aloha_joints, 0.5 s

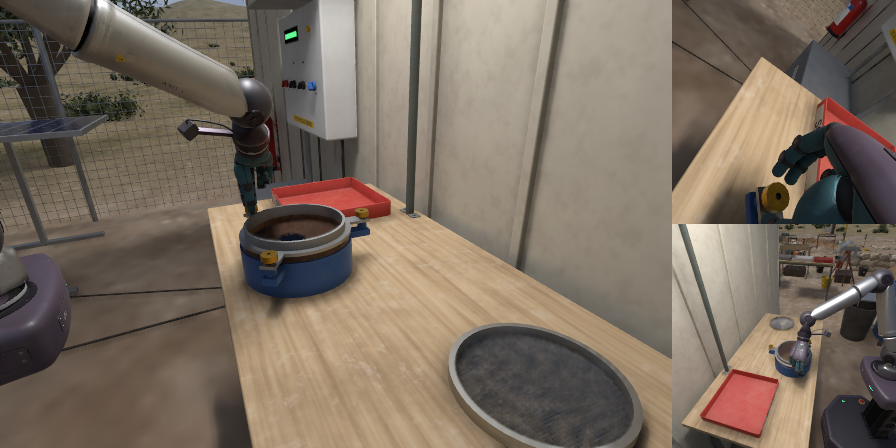R joints 51 31 55 100 13 50 -81, 501 45 906, -1 0 -100, 32 95 0, 34, tips 15 22 124, 23 71 126, 7 72 125, -10 41 64, -22 39 58. Torso joints 556. Base. Camera 243 -674 1162, 50 77 -39, 83 -56 -4
[0.882, 0.545, 0.955, 1.753, 0.234, 0.876, -1.422, 0.35, 0.015, 0.022, 0.124, 0.023, 0.071, 0.126, 0.007, 0.072, 0.125, -0.010, 0.041, 0.064, -0.022, 0.039, 0.058, 0.556, 0.000, 0.000, 0.000]

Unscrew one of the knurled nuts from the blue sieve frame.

[0.563, 0.179, 0.606, 2.045, 0.206, 0.335, -0.458, 0.35, 0.015, 0.022, 0.124, 0.023, 0.071, 0.126, 0.007, 0.071, 0.125, -0.010, 0.040, 0.066, -0.021, 0.039, 0.060, 0.556, 0.000, 0.000, 0.000]
